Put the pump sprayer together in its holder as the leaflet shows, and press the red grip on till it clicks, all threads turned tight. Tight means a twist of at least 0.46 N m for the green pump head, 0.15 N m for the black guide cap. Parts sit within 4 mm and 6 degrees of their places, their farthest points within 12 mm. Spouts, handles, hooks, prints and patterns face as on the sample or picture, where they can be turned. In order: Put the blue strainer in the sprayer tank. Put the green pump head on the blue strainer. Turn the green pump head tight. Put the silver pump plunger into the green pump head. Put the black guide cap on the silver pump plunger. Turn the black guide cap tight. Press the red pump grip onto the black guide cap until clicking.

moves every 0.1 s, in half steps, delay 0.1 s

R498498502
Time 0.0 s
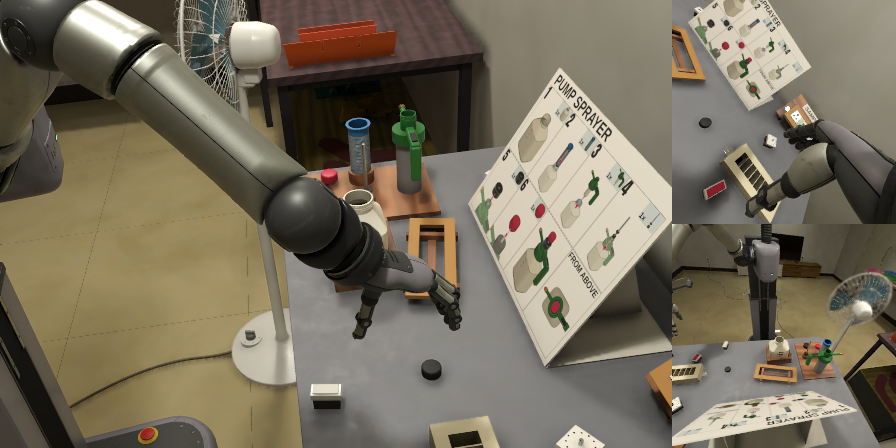C536 R506639392500600500597500525080t513490603i518589604m503590605r489590602e428556411

R498492502
R498480502e500482500
R498466502e500468498
R498460502e502460498
R498470502e502472498
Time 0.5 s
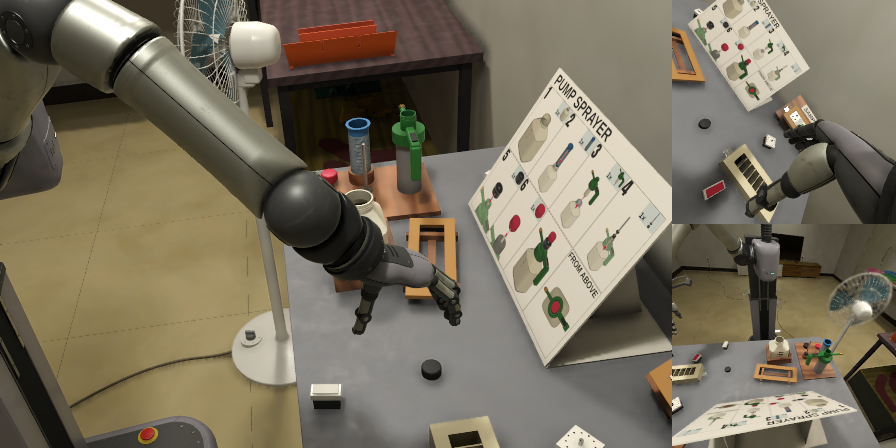C536 R506637392500600500597500525080t513490603i518589604m503590605r489590602e428553412

hold
hold
hold
B502500501
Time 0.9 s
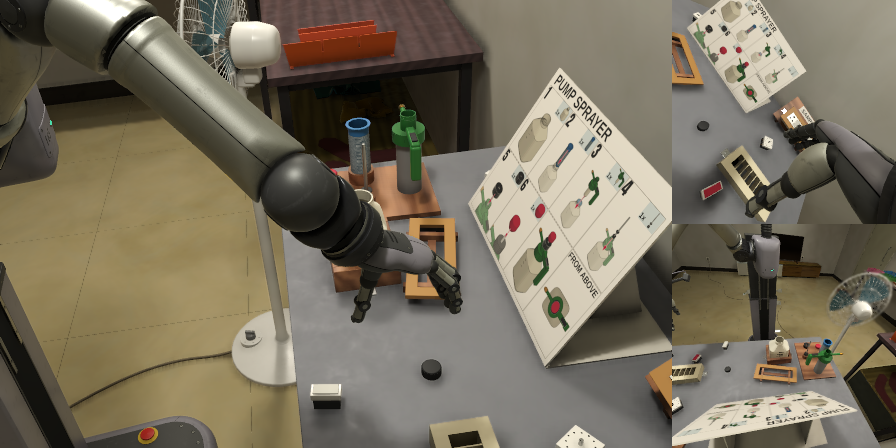C536 R506633392500600500597500525080t513490603i518589604m503590605r489590602e428550411

B511501507
B526504516
B541506525
B550507530
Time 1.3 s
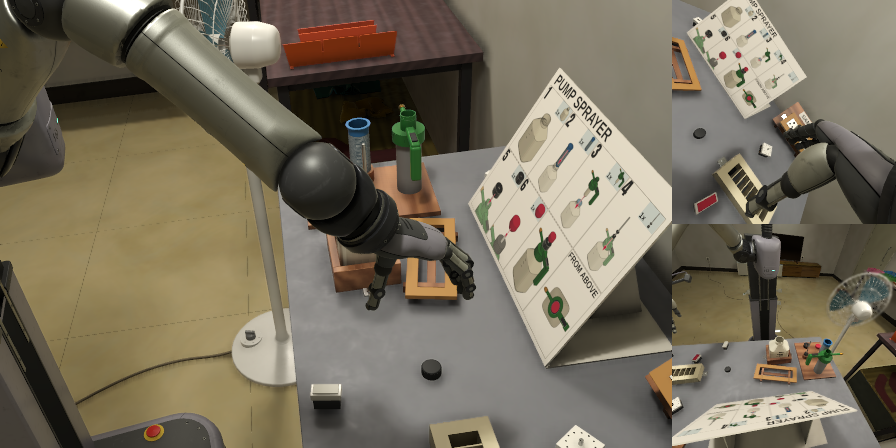C536 R513632398501600501596499528080t513490603i518589604m503590605r489590602e434550415

B549507530
B540506525
B523503515
hold
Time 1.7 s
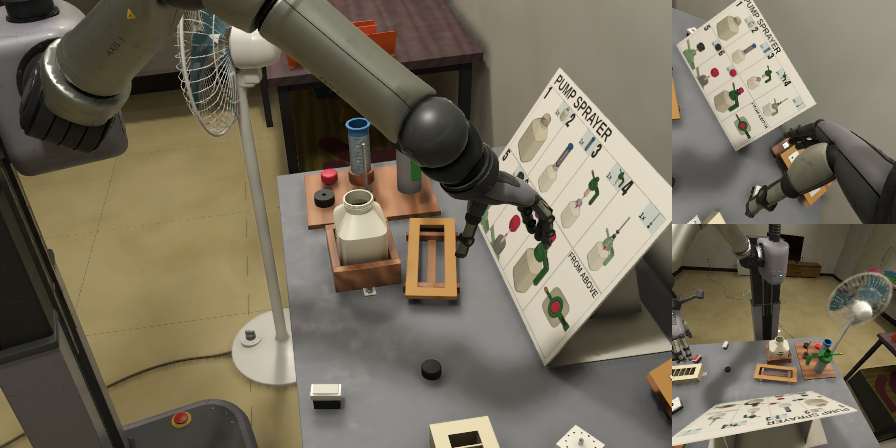C536 R539634420499600500594501535080t513490603i518589604m503590605r489590602e456550429

hold
hold
hold
hold
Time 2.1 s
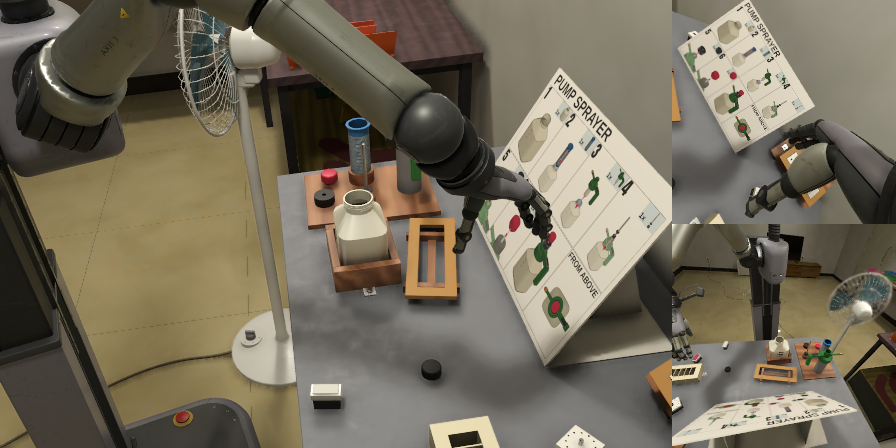C536 R537633419500600501594500535080t513490603i518589604m503590605r489590602e457549430

hold
hold
hold
R496498500
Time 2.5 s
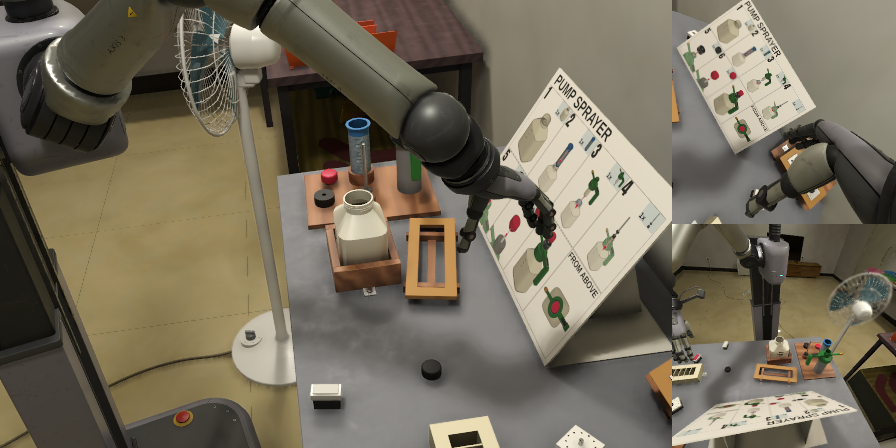C536 R538633420500600500593500535080t513490603i518589604m503590605r489590602e458550431

hold
hold
hold
Ri501500500r500493501
Rm501500500r500468497
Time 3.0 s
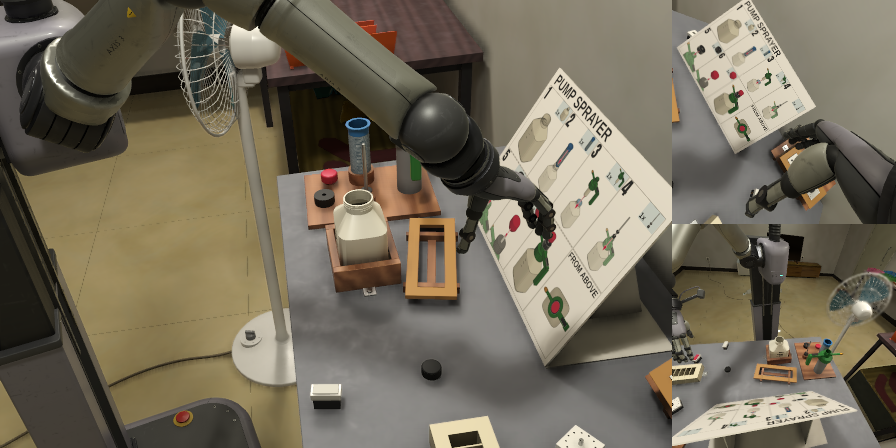C536 R538633420500600500593500535080t513490603i518589604m503590605r489590602e458550431

Ri502500500m502500500r501447475
Rr502455458
Rr501478462
hold
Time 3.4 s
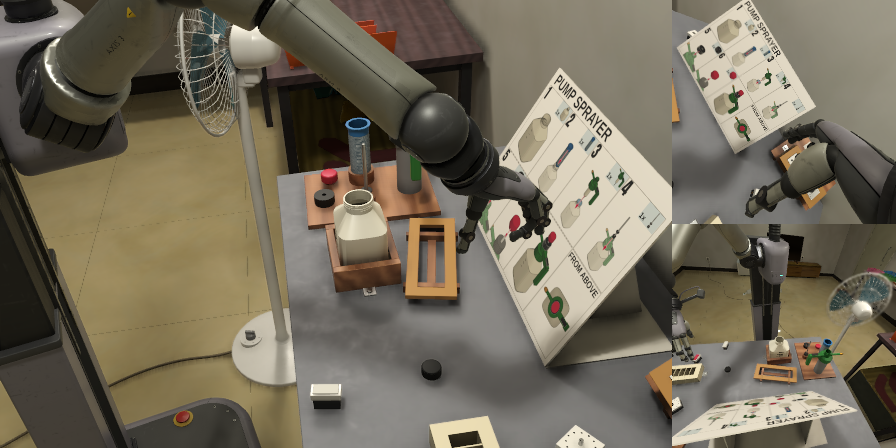C536 R538633420500600500594500535080t513490603i520589604m505590605r491538579e458550431

Rr501499493
Rr501500495
R498498504
R499500514500498502500
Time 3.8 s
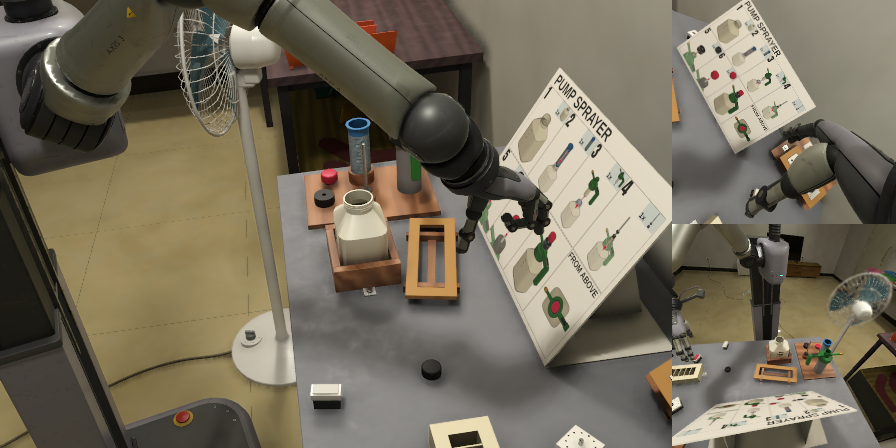C536 R538633420500600500594500535080t513489603i520589604m505590605r492533558e458550431

R497502534501494506500e505502509
R495508558501490512500e507502515
R490512583500486518500e508502521
R484518605498484522500e511504529
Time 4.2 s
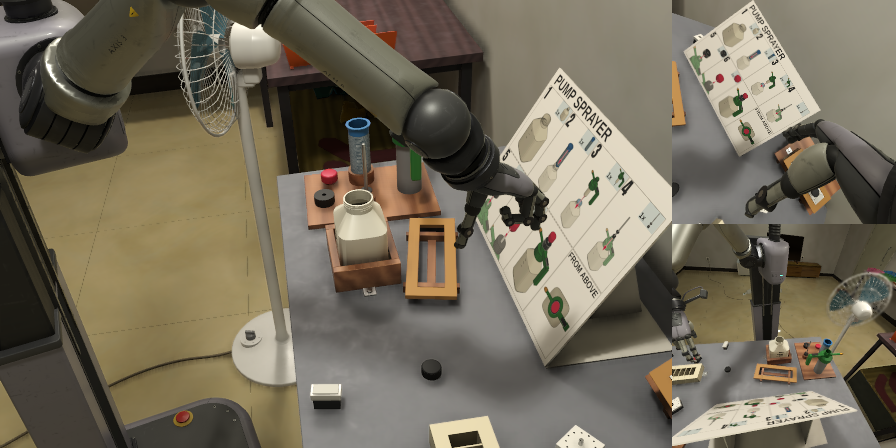C536 R537634424497600501592503538080t513489603i520589604m505590605r492534556e458550432

R477522624495480528500e515506537
R469526638493478530500e516508542
R462528647489478531500e518508548
R456530651483478531500e517510552
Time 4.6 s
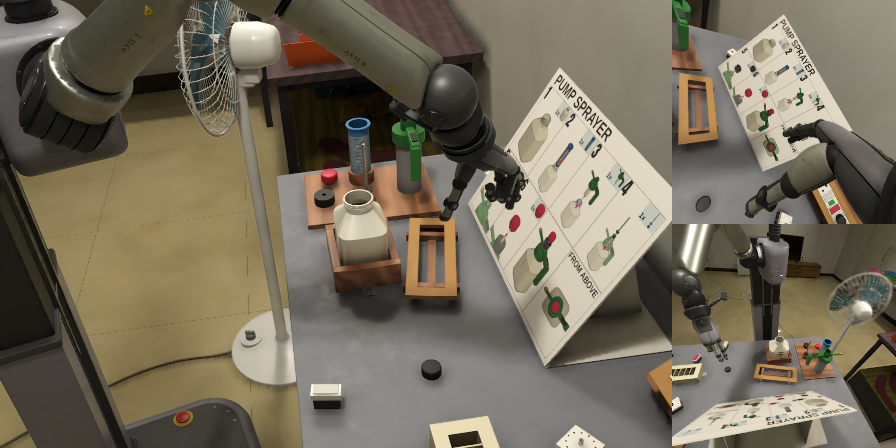C536 R534638443482598497586517548080t513489603i520589604m505590605r492534556e461550438

R450530652477478528500e517512556
R446528652472480522500e515514560
R446526650471480513500e513516559
R448522646470482503500e511518559
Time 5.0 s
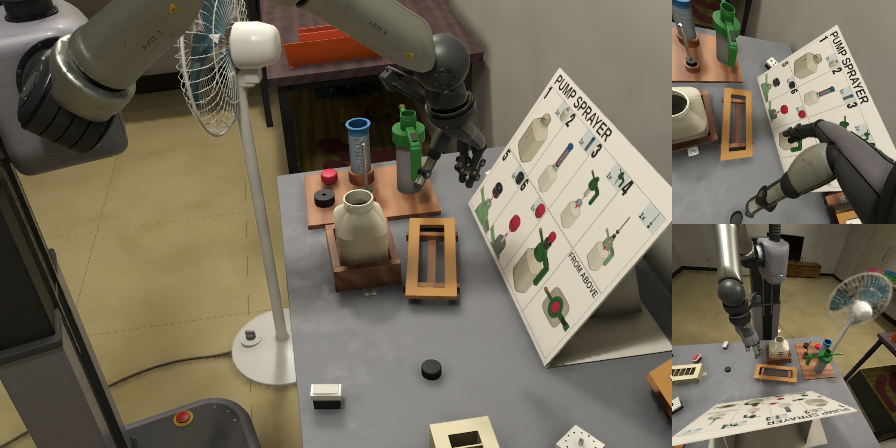C536 R525643468467593482575537555080t513489603i520589604m505590605r492534556e464552448

R451518642472484495500e509520559
R455514640477488488500e507520557
R457508637484488482500e505520553
R462502633490490477500e504518549
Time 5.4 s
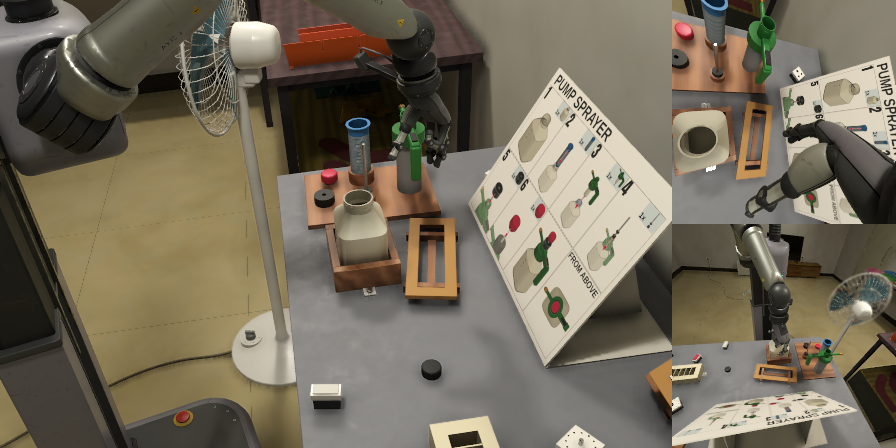C536 R517646492469588464569547555080t513489603i520589604m505590605r492534556e465556458

R463498623496492476500e502518544
R466494613502494474500e501516538
R469492598506494476500e499514532
R474492582508496481500e500512526
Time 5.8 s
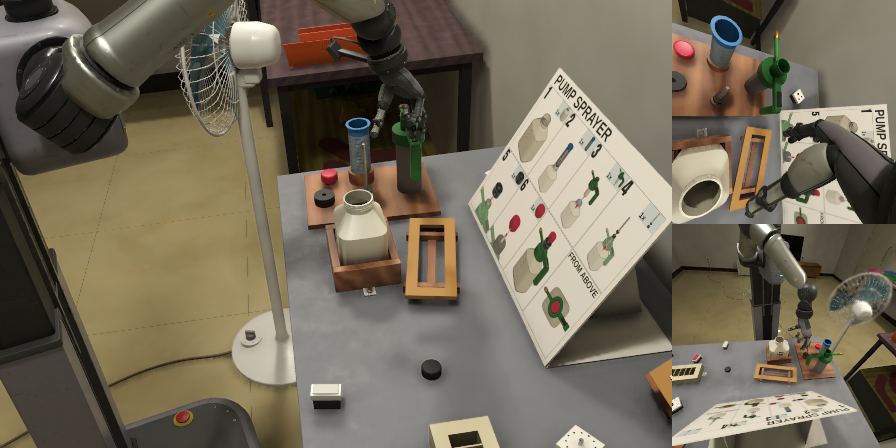C536 R512647514484590459572539557080t513489603i520589604m505590605r492534556e466559466

R480492562507496487500e498508520
R486492539505498490500e499504512
R492496519
hold
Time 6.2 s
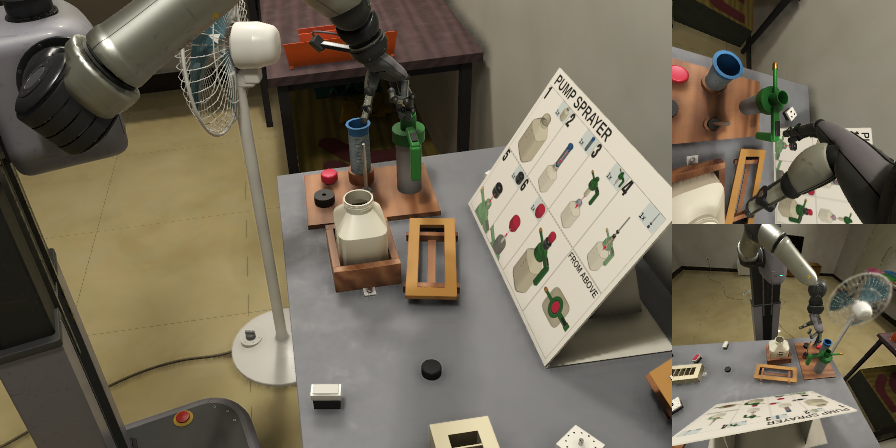C536 R509646526493592462574530560080t513489603i520589604m505590605r492534556e465560470

hold
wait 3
R496496500
hold
hold
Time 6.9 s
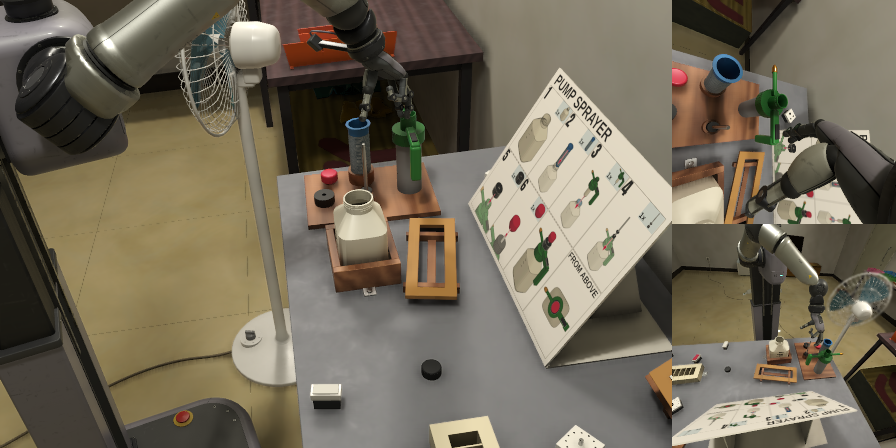C536 R508646527494592462574529560080t513489603i520589604m505590605r492534556e465560470

hold
hold
R496500504
R490506517502498500500e506512503
R480518546508494499500e513530507
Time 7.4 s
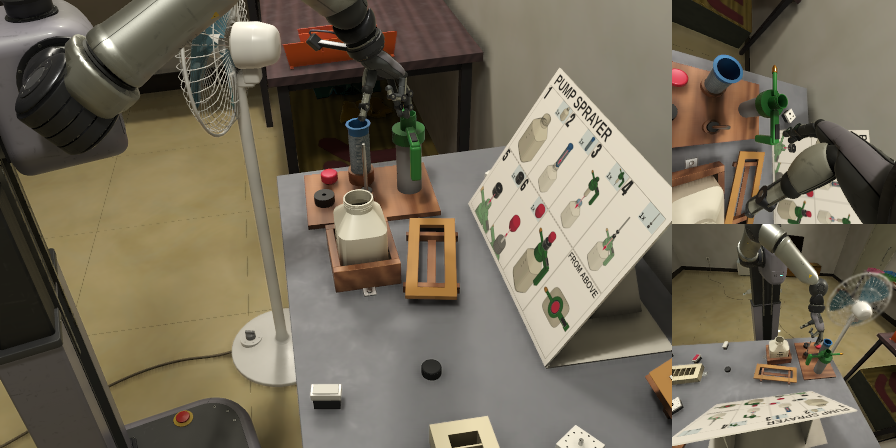C536 R508645527494592462574529560080t513489603i520589604m505590605r492534556e465560470

R467528579514490497500e523554514
R456532610523490494500e528576519
R450526630533492493500e530592521
R454516632541500494500e526598518
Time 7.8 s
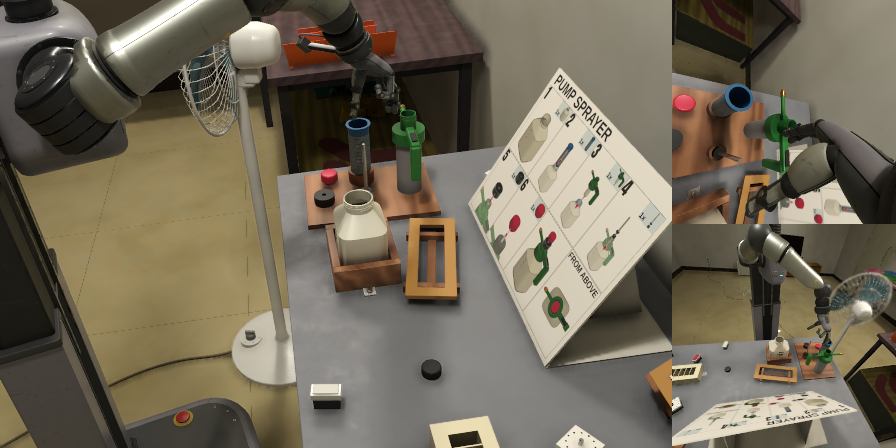C536 R503650541498595470572523566080t513489603i520589604m505590605r492534556e468568473

R465504619543506494500e521598516
R477496596541512496500e513584511
R488494565532512497500e508562503
R495494538520508500500e504538502
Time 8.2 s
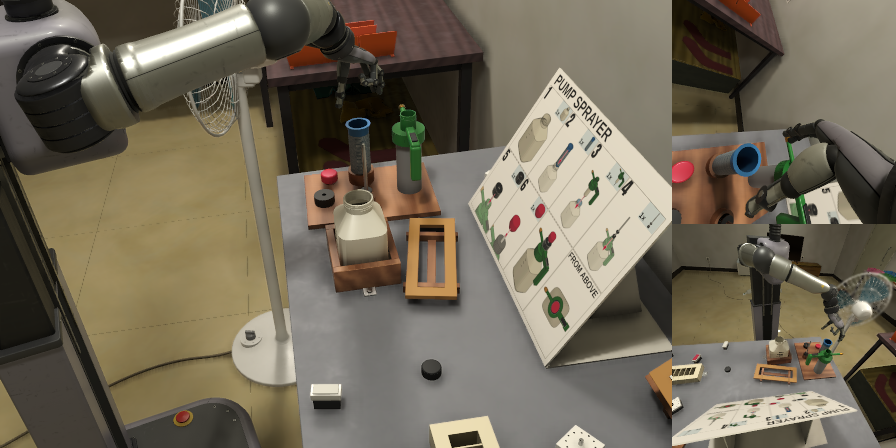C536 R497651561500600493574505567080t513489603i520589604m505590605r492534556e472584476

R499496516510504499500
hold
hold
hold
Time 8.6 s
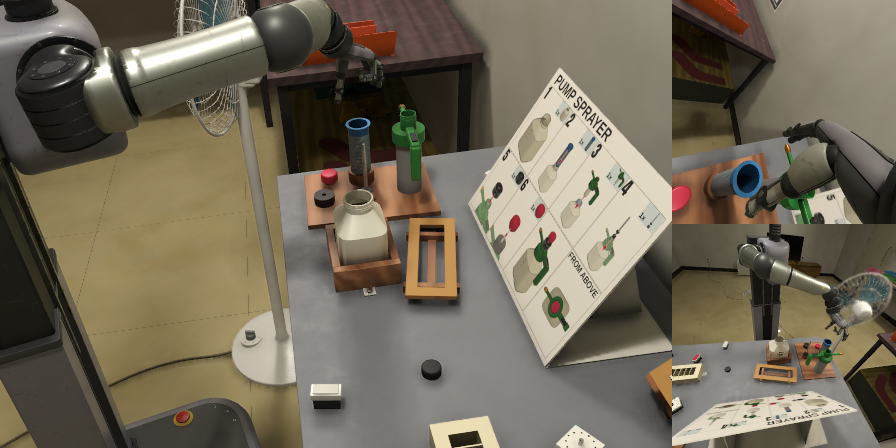C536 R497651565500600500576500565080t513489603i520589604m505590605r492534556e472589476

R494516495t500503501i500495501m500497500
R491536489t500505501i500492501m500495500
R489562485m500495500
R491576485t500506500m500495500e505540494
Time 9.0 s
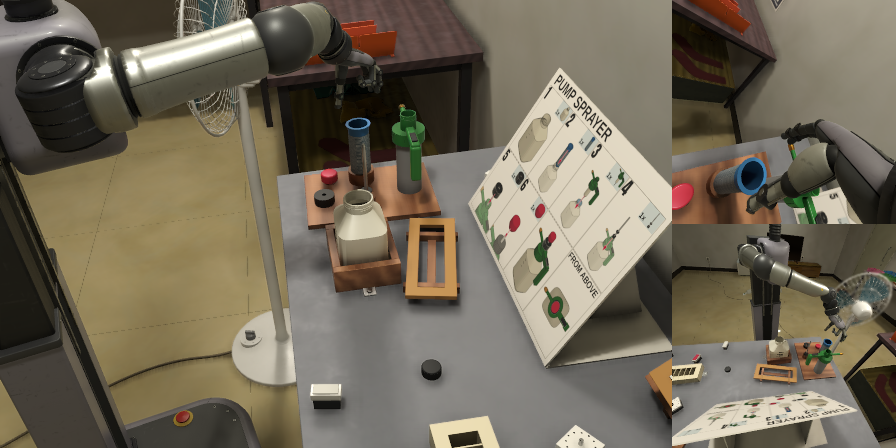C536 R497655564500600500576500565078t513493604i520582605m505586605r492534556e473589476

R493574491500500502500t500505501i500499500m500498500
R494558495t500514502i500494501m500494501r500500498
R496532500t500501500i500501500m500498500r499500500
Rt500497499i500502500
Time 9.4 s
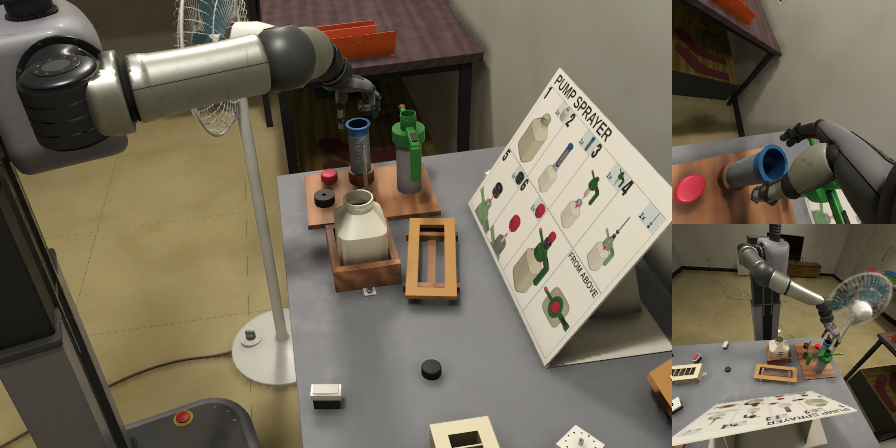C536 R496666562499600500576501565064t513503606i520578606m505581606r492534555e473596476

Rr500500501
hold
Rt500499500
Rt500504500i500497500m500496500
R500500500t500512500i500489500m500488500
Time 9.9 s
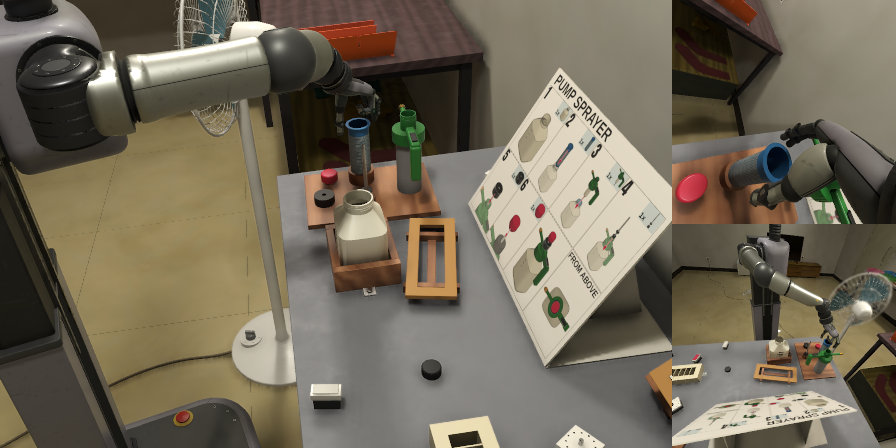C536 R496667562500600500576501565071t513498604i520581606m505581605r492534556e473597476

Rt500512500m500488500
Rt500511500i500490500m500488500
Rt500505500i500491500m500495500
R498500502t500499500i500496500
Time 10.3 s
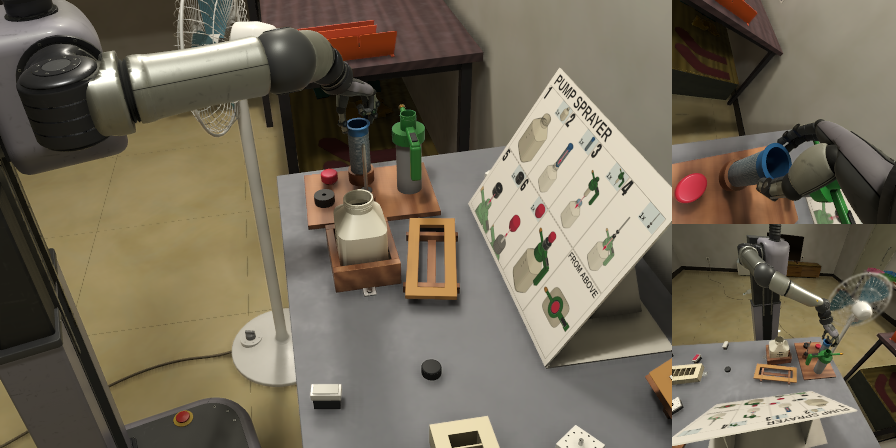C536 R496667562500600500576501565046t513510605i520569606m505568605r492534556e473597476

Rt500499500
Rt500506499i500499499m500497499r500500499
Rt500512499i500495499m500494499r500500498
Rt501515498i499493499m500493498r500500497
